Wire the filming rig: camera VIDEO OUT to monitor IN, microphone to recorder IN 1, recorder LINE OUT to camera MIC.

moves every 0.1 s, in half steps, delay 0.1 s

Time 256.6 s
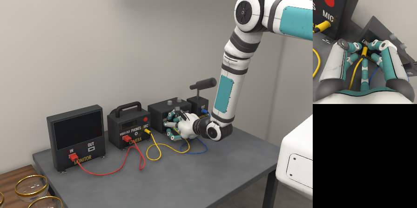C522 R517629516439530574579529554038t500473646i526492647m516522646r484522647l474491646e567513444

R517486476493504495500
R525466467485504490500
R527440463480504485500
R532424460480502483500
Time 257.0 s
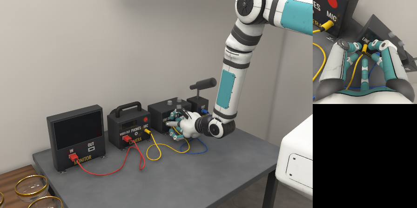C522 R521625511443539572582529549038t500473646i526492647m516522646r484522647l474491646e568499441

R539422449485500488500
R549424438491500493500
R555428433
R556432431
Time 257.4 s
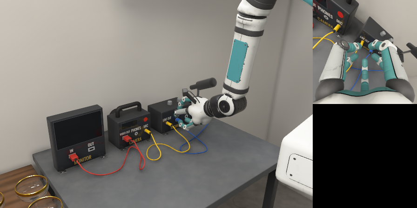C522 R530609499447550569585527546038t500473646i526492647m516522646r484522647l474491646e574477434

R553436432
R546444442
R534458458
R520476474
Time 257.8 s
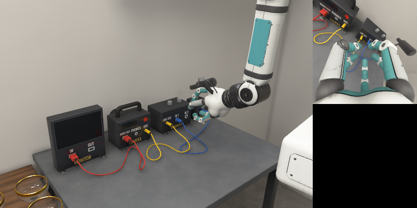C522 R540597486447550569585527546038t500473646i526492647m516522646r484522647l474491646e580464426

R510490489
hold
hold
hold
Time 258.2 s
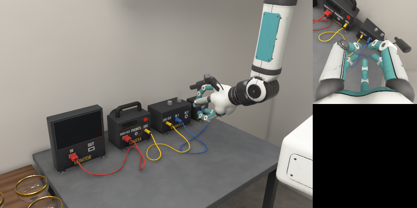C522 R542595484447550569585527546038t500473646i526492647m516522646r484522647l474491646e581463426

hold
hold
hold
hold
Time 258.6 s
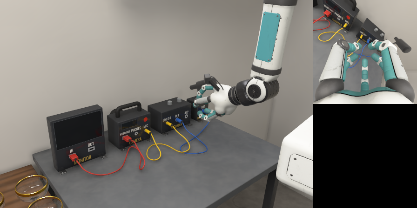C522 R542595484447550569585527546038t500473646i526492647m516522646r484522647l474491646e581463426

hold
hold
hold
hold
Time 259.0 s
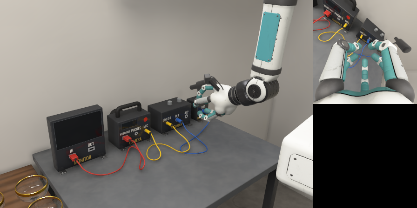C522 R542595484447550569585527546038t500473646i526492647m516522646r484522647l474491646e581463426

done
